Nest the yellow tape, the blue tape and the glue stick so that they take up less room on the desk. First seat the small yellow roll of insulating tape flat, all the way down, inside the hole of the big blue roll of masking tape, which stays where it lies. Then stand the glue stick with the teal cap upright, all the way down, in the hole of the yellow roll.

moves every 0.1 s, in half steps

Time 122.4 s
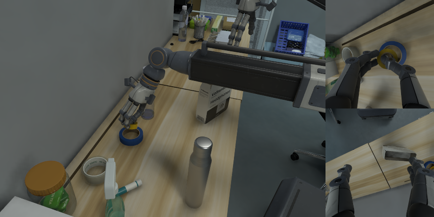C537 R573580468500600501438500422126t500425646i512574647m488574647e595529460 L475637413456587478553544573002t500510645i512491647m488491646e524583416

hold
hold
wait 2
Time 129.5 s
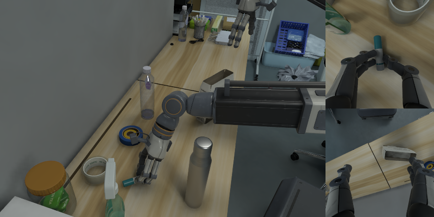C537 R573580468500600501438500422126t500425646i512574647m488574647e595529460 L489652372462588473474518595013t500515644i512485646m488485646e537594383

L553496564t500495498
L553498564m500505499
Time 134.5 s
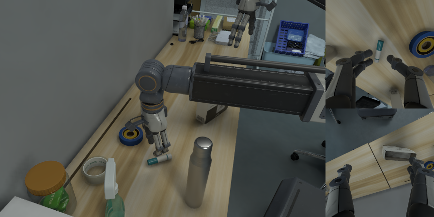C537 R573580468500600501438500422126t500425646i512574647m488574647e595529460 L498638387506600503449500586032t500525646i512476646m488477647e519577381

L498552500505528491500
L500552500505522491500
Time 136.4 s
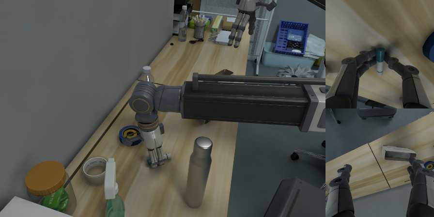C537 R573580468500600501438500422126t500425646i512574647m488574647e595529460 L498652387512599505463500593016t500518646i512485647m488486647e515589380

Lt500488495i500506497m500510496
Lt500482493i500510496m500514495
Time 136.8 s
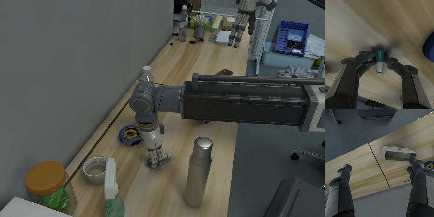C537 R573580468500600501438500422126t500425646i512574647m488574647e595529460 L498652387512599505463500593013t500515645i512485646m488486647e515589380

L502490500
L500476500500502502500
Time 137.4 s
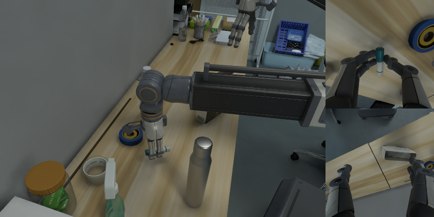C537 R573580468500600501438500422126t500425646i512574647m488574647e595529460 L496643389498599510474490596012t500515645i512485646m488486647e520582379

L486468532519536550500
L483480539519534550500
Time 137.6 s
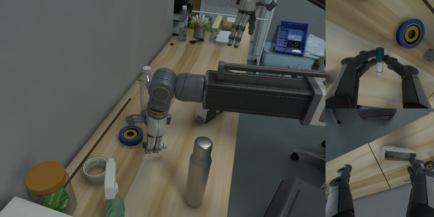C537 R573580468500600501438500422126t500425646i512574647m488574647e595529460 L494640393483597518489480597012t500515645i512485646m488486647e527580378

L481488543517532552500
L480492545515530553500
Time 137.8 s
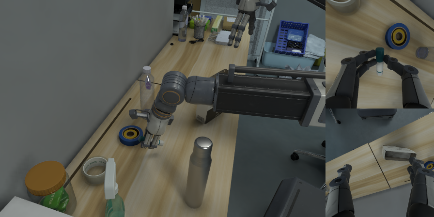C537 R573580468500600501438500422126t500425646i512574647m488574647e595529460 L491639397468591526503474597012t500515645i512485646m488486647e534581378

L482492545513528555500
L481492543511524557500
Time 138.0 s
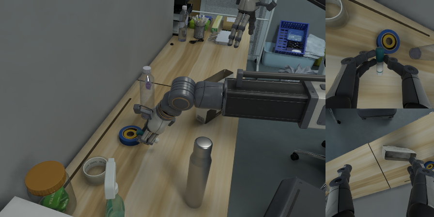C537 R573580468500600501438500422126t500425646i512574647m488574647e595529460 L489638402455583533518472594012t500515645i512485646m488486647e539585378

L483492539509520557500
L482488535509518557500
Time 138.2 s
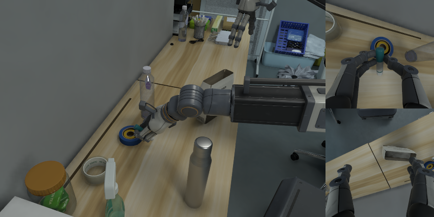C537 R573580468500600501438500422126t500425646i512574647m488574647e595529460 L486637406442572539530474592012t500515645i512485646m488486647e545589378

L482484533509518557500
L483482526509516555500
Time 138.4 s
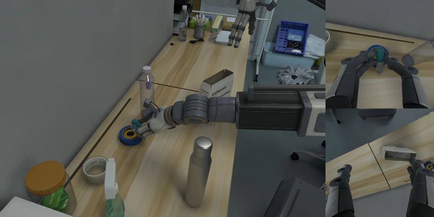C537 R573580468500600501438500422126t500425646i512574647m488574647e595529460 L484636410432558545540478589012t500515645i512485646m488486647e549594378

L484480520507512552500
L486480514506510544500
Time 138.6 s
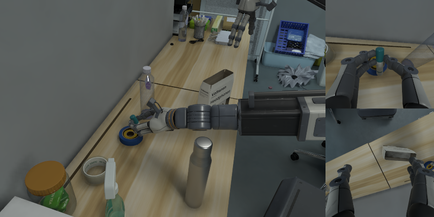C537 R573580468500600501438500422126t500425646i512574647m488574647e595529460 L482634412425544549547484587012t500515645i512485646m488486647e552600377

L487482512505508538500
L487484510504508534500
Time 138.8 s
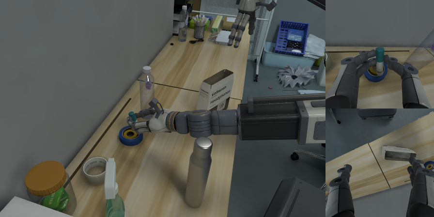C537 R573580468500600501438500422126t500425646i512574647m488574647e595529460 L481632413422534552551488585012t500515645i512485646m488486647e552603377

L487490510502506532500
L487494508502506530500
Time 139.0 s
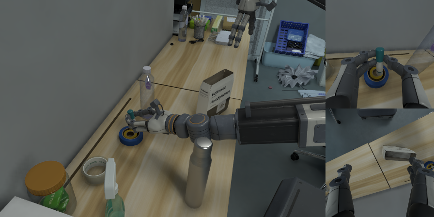C537 R573580468500600501438500422126t500425646i512574647m488574647e595529460 L479631414419526553554493584012t500515645i512485646m488486647e552607377

L491504505504508528500
L494508501503508524500
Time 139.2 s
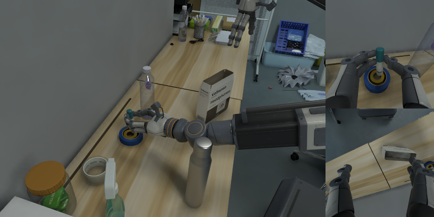C537 R573580468500600501438500422126t500425646i512574647m488574647e595529460 L478632414419518556557497582012t500515645i512485646m488486647e551612376

L496512499502504518500
L498508500501502510500
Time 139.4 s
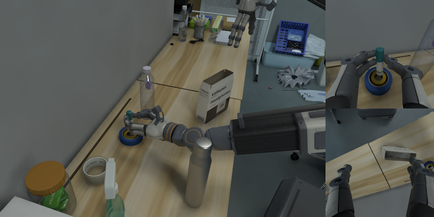C537 R573580468500600501438500422126t500425646i512574647m488574647e595529460 L478634414419513557557499582012t500515645i512485646m488486647e550616375

L500504502
L500500502500502502500
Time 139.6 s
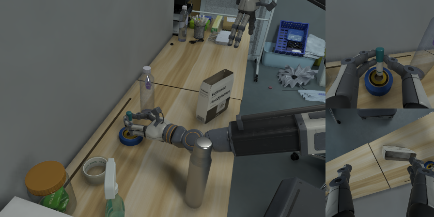C537 R573580468500600501438500422126t500425646i512574647m488574647e595529460 L477634415419512557558500582012t500515645i512485646m488486647e550617375

hold
hold
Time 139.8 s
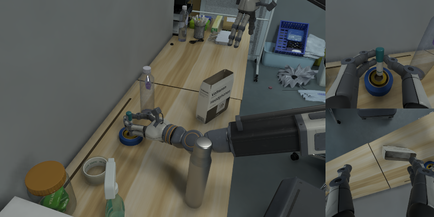C537 R573580468500600501438500422126t500425646i512574647m488574647e595529460 L477634415419512558558500581012t500515645i512485646m488486647e550618375

hold
L502496500
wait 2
L502502500498500500500
L502506500494500501500
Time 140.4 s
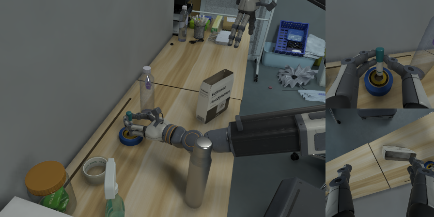C537 R573580468500600501438500422126t500425646i512574647m488574647e595529460 L477634415419512558558500581012t500515645i512485646m488486647e550618375

L502512500492500503500
L502514500494502503500
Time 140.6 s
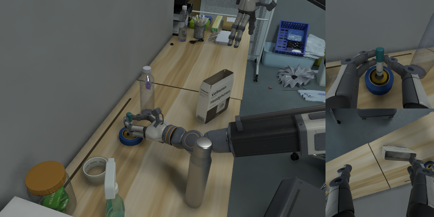C537 R573580468500600501438500422126t500425646i512574647m488574647e595529460 L477636415419513557558503581012t500515645i512485646m488486647e550618375

L502516500
L502514500
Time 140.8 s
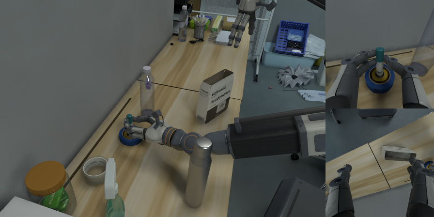C537 R573580468500600501438500422126t500425646i512574647m488574647e595529460 L477638415420514558559504581012t500515645i512485646m488486647e549620375

L502512500
L502512500
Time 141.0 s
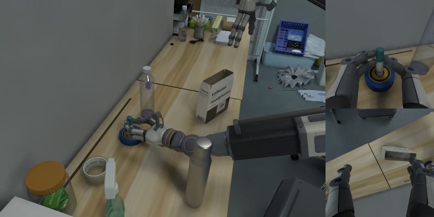C537 R573580468500600501438500422126t500425646i512574647m488574647e595529460 L477639415420513558559504581012t500515645i512485646m488486647e549621375

L502512500
L502510500
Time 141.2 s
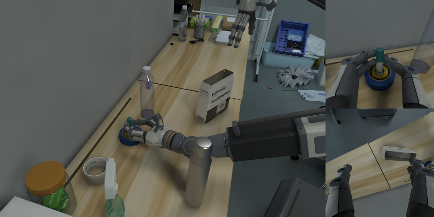C537 R573580468500600501438500422126t500425646i512574647m488574647e595529460 L477641415420513558559504581012t500515645i512485646m488486647e549623375

L502506500
hold
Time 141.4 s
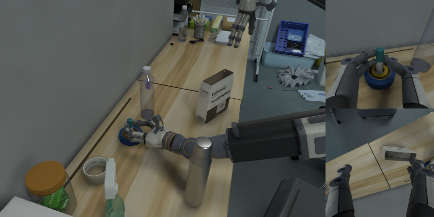C537 R573580468500600501438500422126t500425646i512574647m488574647e595529460 L477642415420513558559504581012t500515645i512485646m488486647e549624375

L500498500
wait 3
Lt500491497i500506498m500508497
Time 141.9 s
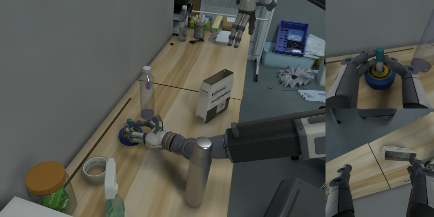C537 R573580468500600501438500422126t500425646i512574647m488574647e595529460 L477642415420513558559504581012t500515645i512485646m488486647e549624375

Lt500499500i500501500m500501500
Lt500501500i500498500m500498500
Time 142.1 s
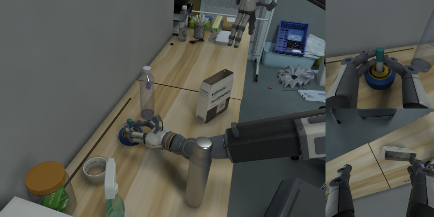C537 R573580468500600501438500422126t500425646i512574647m488574647e595529460 L477642415420513558559504581013t500516646i512485646m488486647e549624375

Lt500502500i500497500m500497500
Lt500503499i500496499m500496499
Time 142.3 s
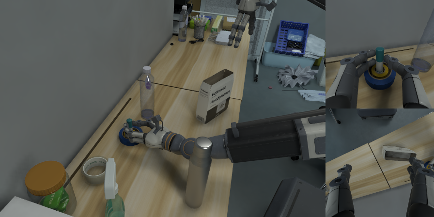C537 R573580468500600501438500422126t500425646i512574647m488574647e595529460 L477642415420513558559504581017t500517646i512483647m488484647e549624375

Lt500508500i500492500m500491500
Lt500510500i500492500m500490500
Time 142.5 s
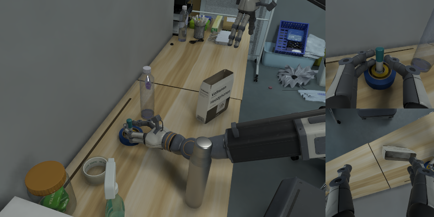C537 R573580468500600501438500422126t500425646i512574647m488574647e595529460 L477642415420513558559504581022t500520645i512480646m488481647e549624375

hold
hold
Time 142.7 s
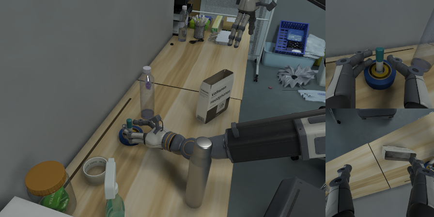C537 R573580468500600501438500422126t500425646i512574647m488574647e595529460 L477642415420513558559504581034t500526646i512475646m488475647e549624375

hold
L502494500i500499500
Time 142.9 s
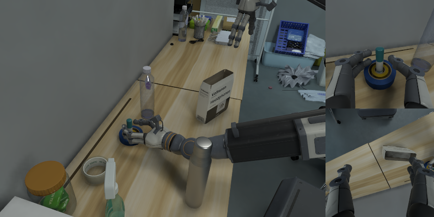C537 R573580468500600501438500422126t500425646i512574647m488574647e595529460 L477642415420513558559504581037t500528646i512474646m488474647e549624375

L502488500
L502474500
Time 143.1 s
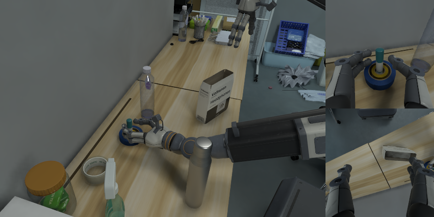C537 R573580468500600501438500422126t500425646i512574647m488574647e595529460 L477641415420513558559504581037t500528646i512474646m488474647e549623375

L502456500
L502432500
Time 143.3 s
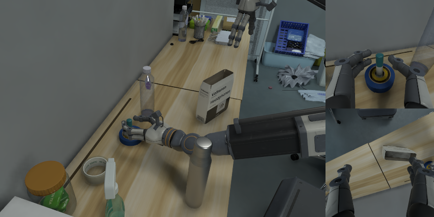C537 R573580468500600501438500422126t500425646i512574647m488574647e595529460 L477638415420514558559504581037t500528646i512473646m488473647e549620375

L502410502
L502402500
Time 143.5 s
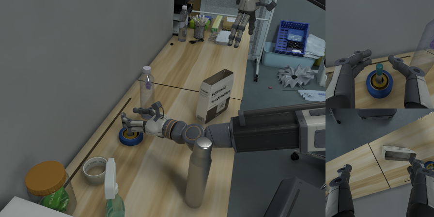C537 R573580468500600501438500422126t500425646i512574647m488574647e595529460 L477627415420514558559504581037t500528646i512473646m488473647e550613375

L502406500
L502424500
